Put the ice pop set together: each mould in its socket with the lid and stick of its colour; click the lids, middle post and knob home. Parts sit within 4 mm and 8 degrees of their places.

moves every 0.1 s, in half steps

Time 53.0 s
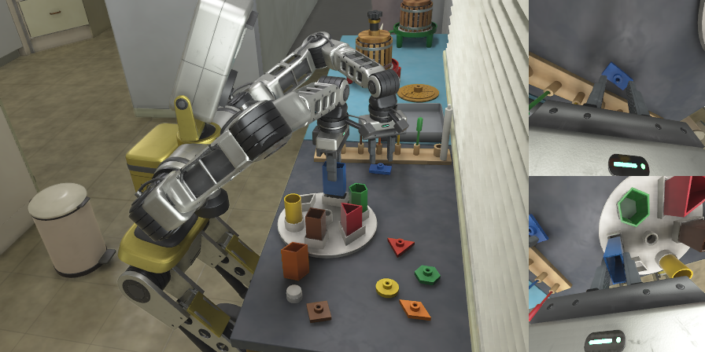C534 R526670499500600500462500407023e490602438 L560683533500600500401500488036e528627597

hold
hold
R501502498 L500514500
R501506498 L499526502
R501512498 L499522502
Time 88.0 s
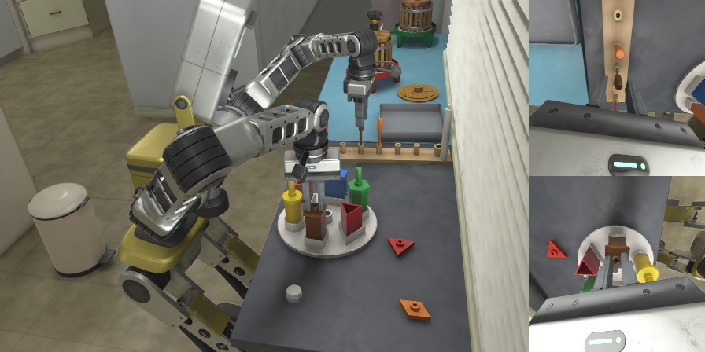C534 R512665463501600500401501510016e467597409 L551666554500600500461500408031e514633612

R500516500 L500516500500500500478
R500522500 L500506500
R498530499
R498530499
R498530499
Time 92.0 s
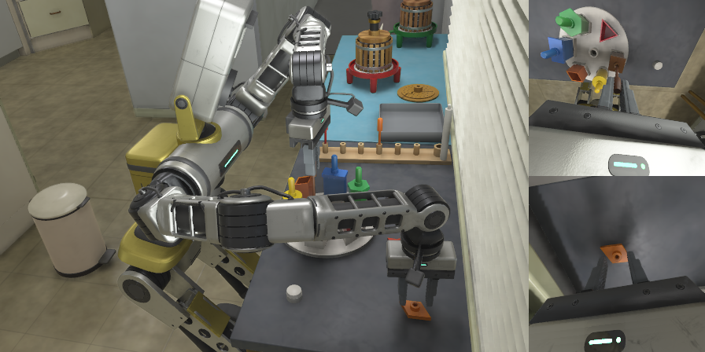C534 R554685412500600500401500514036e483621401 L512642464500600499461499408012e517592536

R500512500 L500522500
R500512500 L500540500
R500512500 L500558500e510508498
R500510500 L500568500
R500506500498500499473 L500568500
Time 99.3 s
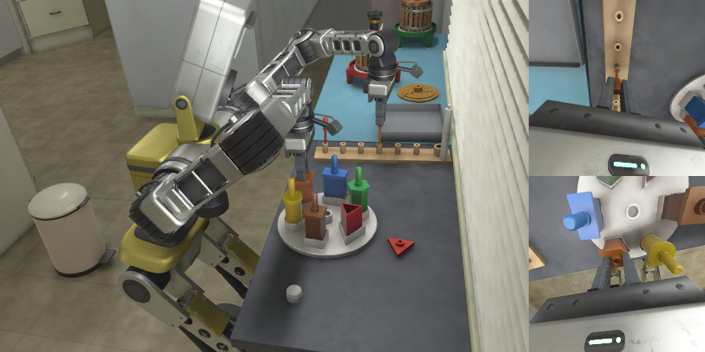C534 R508666496501600500474500403036e486602428 L563663552500600500461500408012e519626606

R500496500500498500500 L497410495
R501476496500496500500 L476418476
R507454485500492500500 L453436454
R524446457500490500500e482492469 L439454439
R540454429500488500500e481502452 L434466432
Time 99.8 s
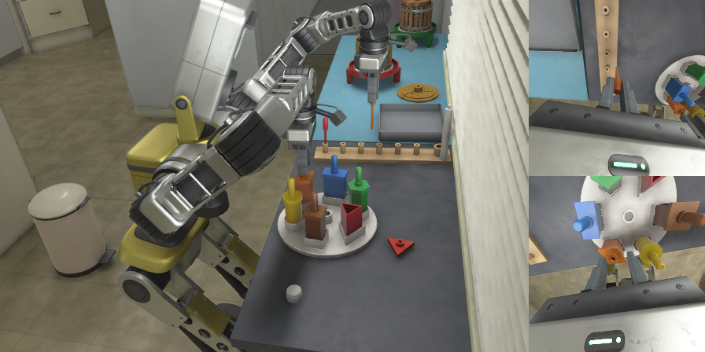C534 R510658492500600500479500402036e484601425 L555643543501600500462500408012e519615600

R555474415500486500500e489518445 L431476430
R566496415500486500500e497530452 L430482428
R575512420500486500500e506534463 L431486430
R580520426500486500500e512536474 L430486428
R585530433500486500500e520538486 L430488428
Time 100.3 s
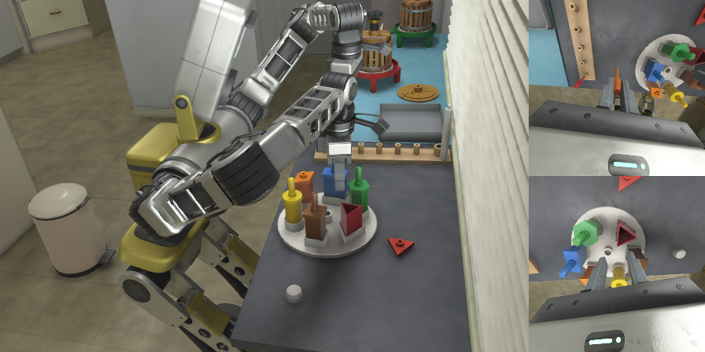C534 R528657470500600501492501400036e484608413 L536638524501600500462501408012e519605590

R587538443498486499500 L430492428
R589546453498486499500 L430496428e489458448
R588554463498486499500 L428498430e486458446
R580570472500486500500 L428504430e487462441
R567580481500488500500 L433512431e498474438
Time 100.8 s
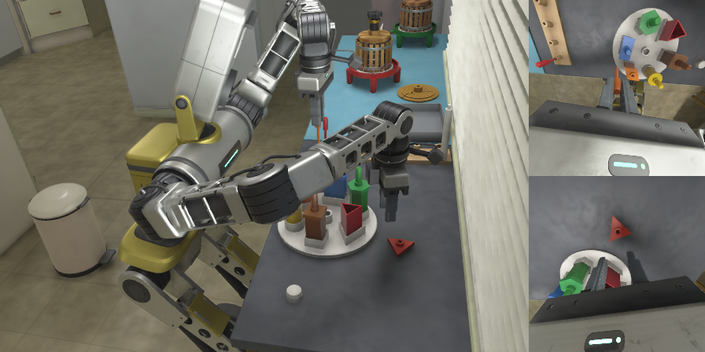C534 R551671457499600500505500400036e493620416 L516637505501600500462501408012e516593576

R540574490500488497500 L448520447e512492450
R517558499500490497500 L468524467e513502466
R503532503498494499500 L485516484
hold
hold
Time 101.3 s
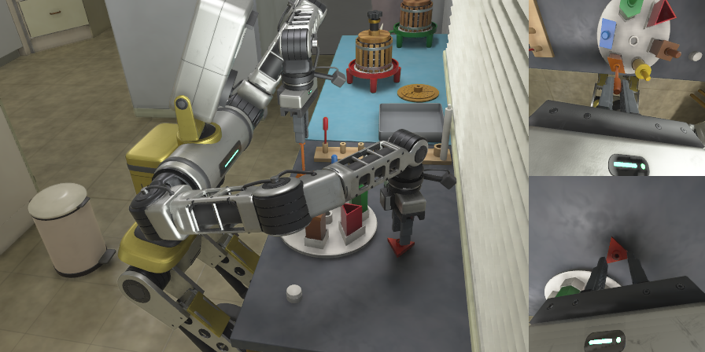C534 R557683456500600500512500401036e496627417 L508641496500600500462500408012e518592567

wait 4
R500502500 L500500500
hold
hold
R500500500
hold
R500504500 L497502500
R500514500503500500500 L496504502
R500520500 L496510502500502500500
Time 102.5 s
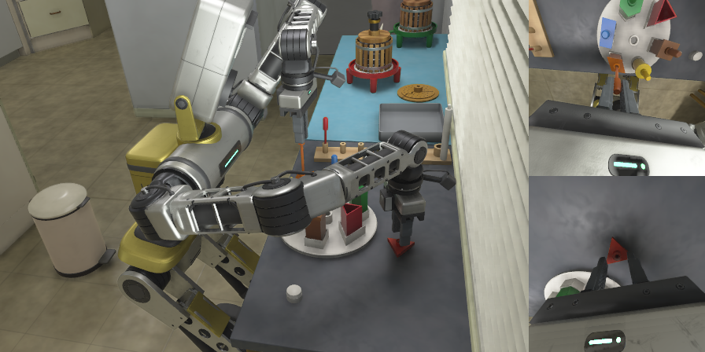C534 R557684456500600500512500401036e496627416 L508642496500600500462500408012e518592568

R500516500 L497516500
R500510500 L500530500
R500510500 L500550500
R500510500 L500566500
R500508500 L500572500e514510496
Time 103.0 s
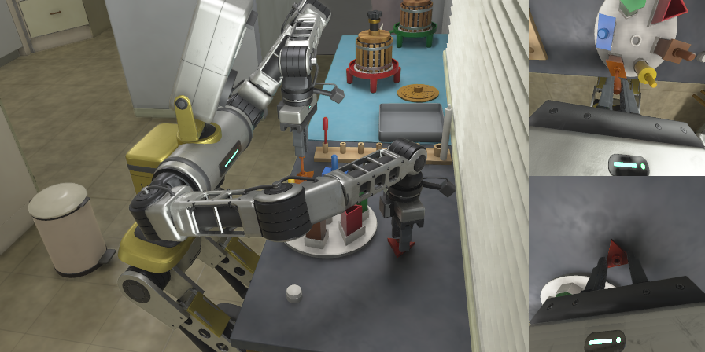C534 R557688456500600501512501401036e497629416 L508652496500600500461500408012e521595567

R500506500500498500473 L500560500
R500502500 L500538500
R500500500500500500500 L500520500
hold
hold
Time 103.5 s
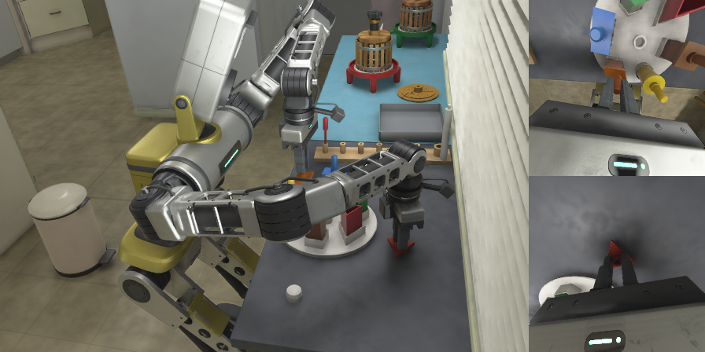C534 R557688456500600501513501401016e497629416 L508662496500600500461500408012e523596566

hold
hold
R500484500 L500502500500500500519
R500466500 L500498500
R497450500 L500476500
R493440502 L502450504
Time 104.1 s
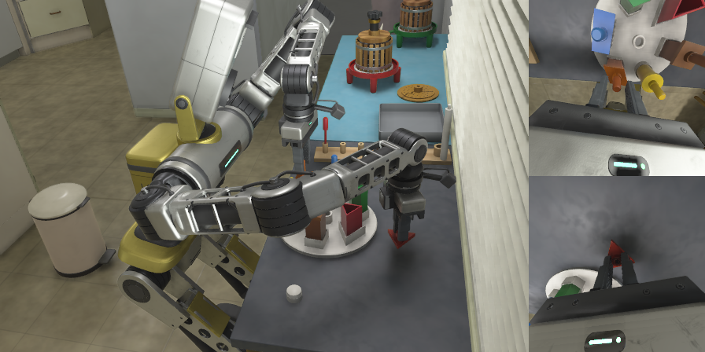C534 R556680456500600501513501401016e496627416 L508658496500600500461500408031e522596566

R488434505500502500500 L507432525
R482436508 L513428549
R474440512 L524446573e483514575
R467444511 L529470592e484530589
R461450514e478466494 L530490600e488544593
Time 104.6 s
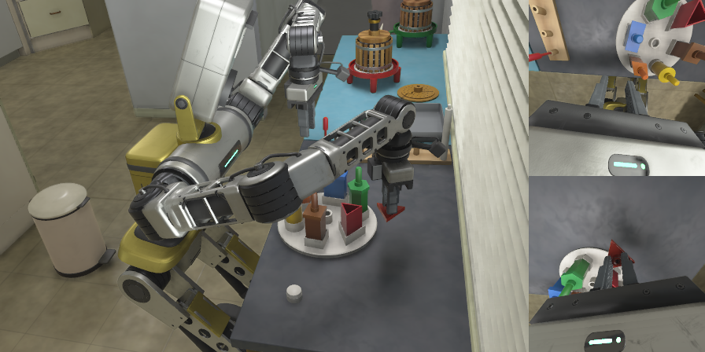C534 R549664459501600501512501401016e492619416 L513645514500600499461499408031e518599583

R455458519e477466493 L531500601e488556590
R448468521499502502500 L533508600e483564586
R445478521 L533516600e480570581
R442494521 L531522598
R443508522 L531526598
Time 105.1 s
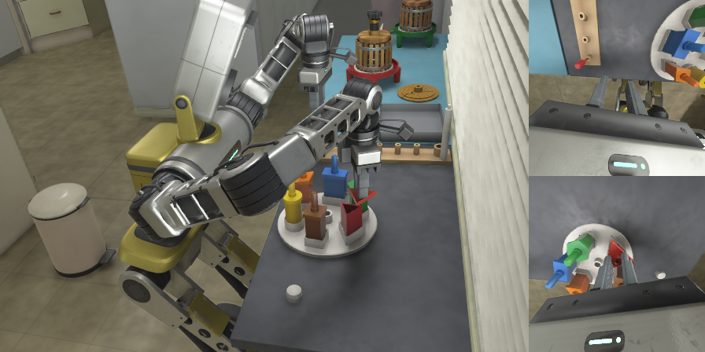C534 R535658464500600500511500401016e486612413 L521648541500600499461499408031e514617606

R461520514 L531534596
R482524508502502501500 L529538592e463578552
R495518503 L522542567e463558539
R497508500500500500500 L513538540e473540525
L507524519e485520511
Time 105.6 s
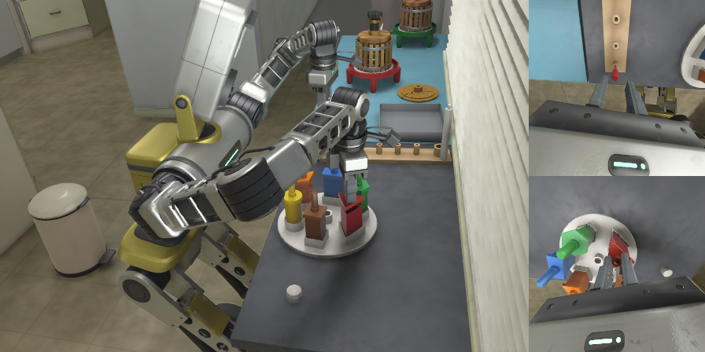C534 R531662466500600501510501401016e485612410 L527658559500600499461499408031e505636619

R500500500
hold
hold
R502506501500502500500 L498514499
R503512503498502499500 L498528499
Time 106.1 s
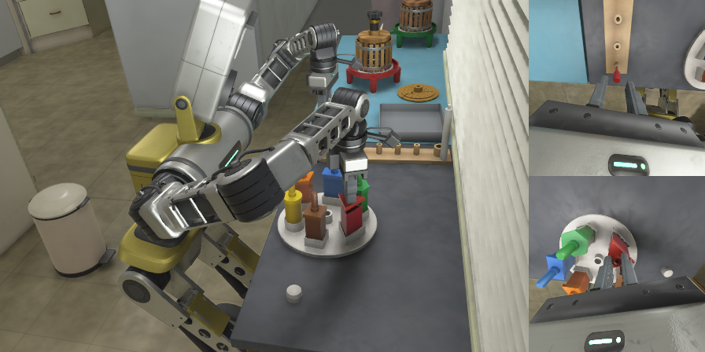C534 R531663466500600501509501400016e485613410 L527660559500600500461500408031e504637619

R503516503 L500540500
R502514501 L500544500
R500514500 L500532500
R498516499 L500516500500498500478
R500520500
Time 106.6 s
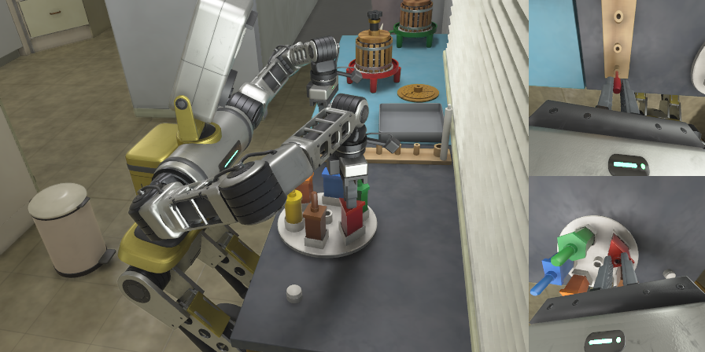C534 R531666466501600500509500400016e486614410 L527668559500600500461500408014e503642620

R500528500
R500530500
hold
L501502498502502501496
hold
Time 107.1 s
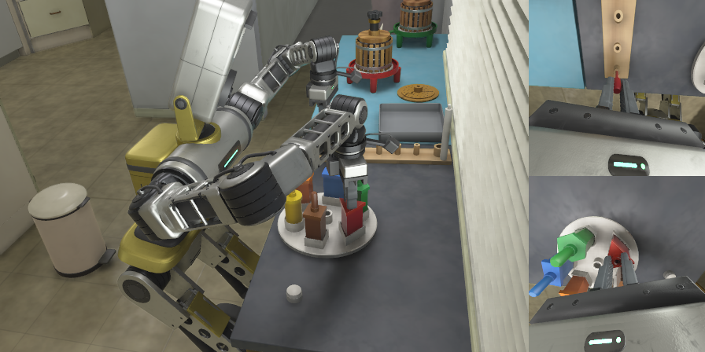C534 R531666466502600500510500400016e486614410 L527668559500600500461500408012e503642620

hold
R498514499 L503478500
R498502499500502503520 L503454500
R498500499500502503500 L501440498
R499498502 L501440498e501454490
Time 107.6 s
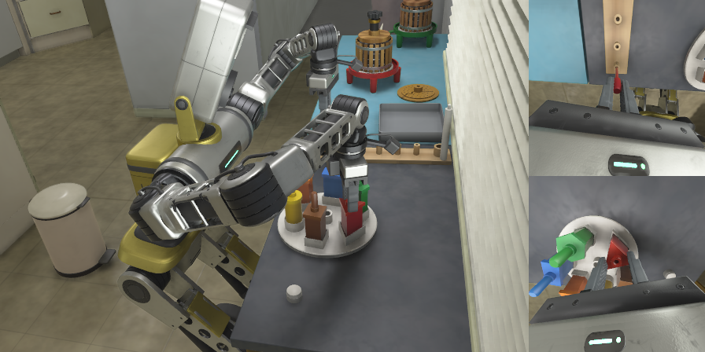C534 R531666466501600500509500400036e486615410 L527658559500600500461500408012e505637619

R500484500 L509440484e504438483
R500466494500500500514 L517436465e519430469
R495458475 L520434443e535428454
R488460453500498500500 L516436427e537424442
R478476436 L510440416e528420434
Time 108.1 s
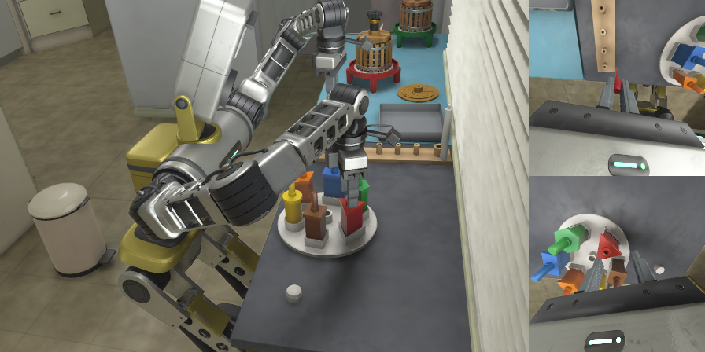C534 R529658459501600500510500400050e482612407 L531641545499600501461501408012e511618609

R474496430 L504444410
R468514430 L499454409
R464524434 L498466408
R459528441500498500500e448520450 L495476408
R455532445e446522453 L493484407
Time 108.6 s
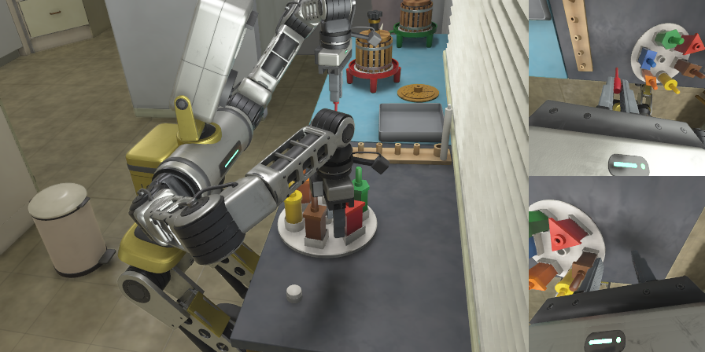C534 R521662443501600500510500401050e470617393 L531631523500600501461501408012e516600588

R451536450e446526456 L493490404497498497500e506460423
R449540455e445528460 L493494401e503464420
R446540461499498502500 L497498397498500496500e505472412
R445544466 L502502391e507480403
R445548468 L506508389e507488397
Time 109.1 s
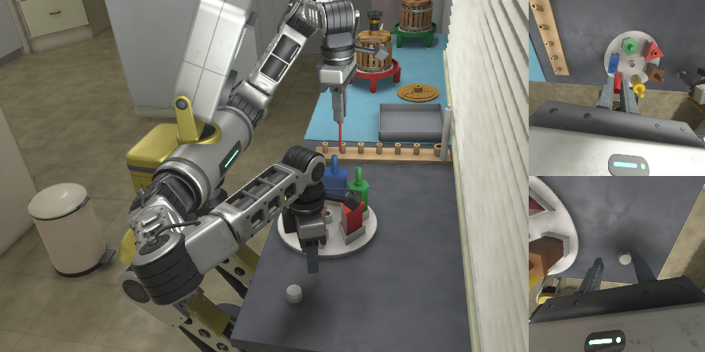C534 R505674430501600500512500401050e454625382 L530629492502600500461501408012e518592564

R447550475 L506516389e504496398
R462544483 L505528393498500499500e504506400
R477536490500498500500 L504538400e505514409
R490522496 L505546427e505516436
L501546459498500499500
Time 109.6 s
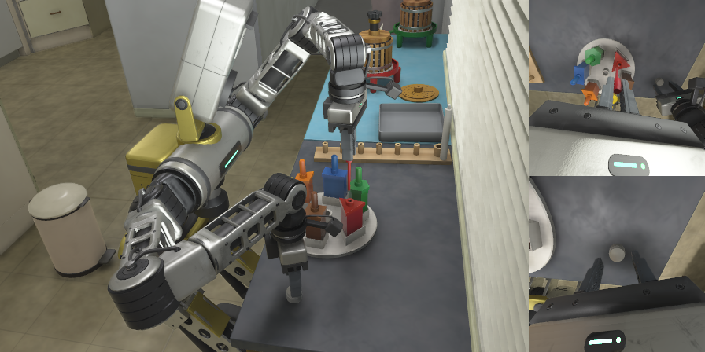C534 R498683427501600500512500401050e445631378 L531639467502600500461501408012e519593539

L502530486
hold
L500500500
hold
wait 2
L502504501
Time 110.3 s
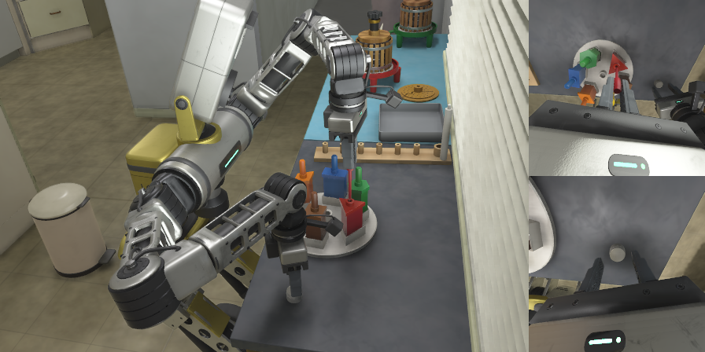C534 R498683427501600500513500401050e445631378 L531641466503600499461500408012e520594538

L500506503498500499500
L499512502
L500520500
L501540498
L500560500
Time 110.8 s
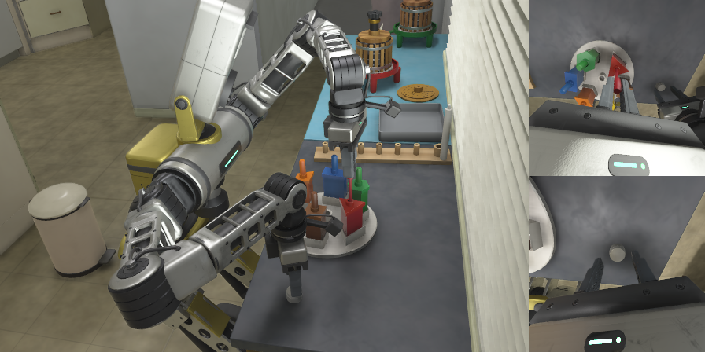C534 R498683427501600500513500401050e445631378 L531648466503600499461500408012e522596539

L500570500e514514502
L500568500e513512501
L500550500e511510499
L500530500e507508498
L500512500
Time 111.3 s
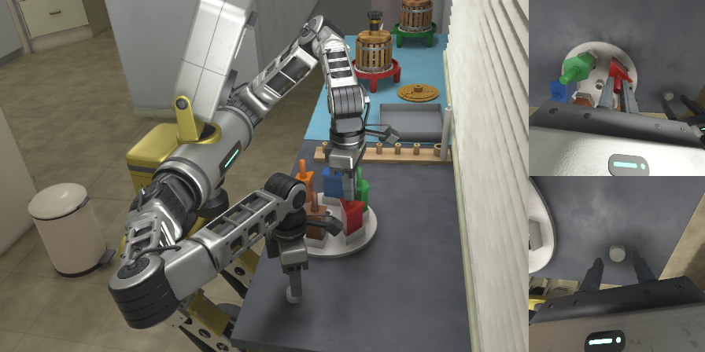C534 R498683427501600500513500401050e445631378 L531661466503600499461500408012e525599539

hold
R500500500
hold
L500502500500500500519
hold
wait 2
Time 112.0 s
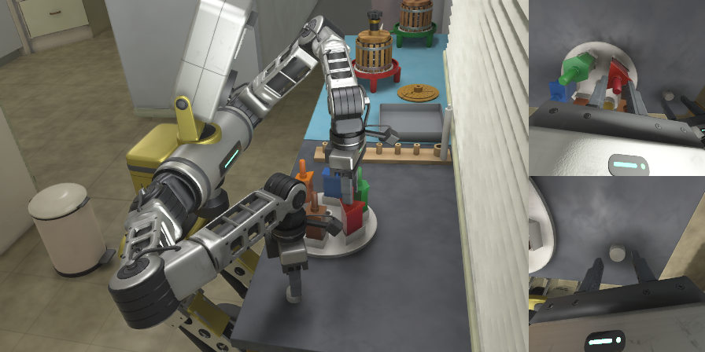C534 R498683427501600500513500401050e445631378 L531662466503600499461500408031e525599539

L500494500
L500476500
L503452503
L517434517498498496500
L535430536497498492504e486478538
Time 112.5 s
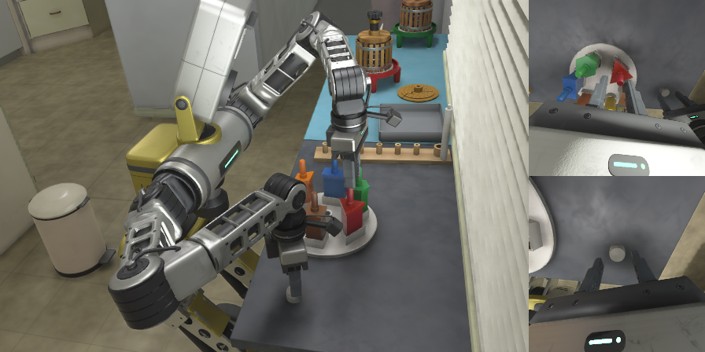C534 R498683427501600500513500401050e445631378 L534651469505600498462500408032e523597541

L552440553495496490500e491482553
L563456565495496490500e499492562
L569470573496496489500e503500566
L570478574496496489500e505504565
L570482572496496489500e504508562
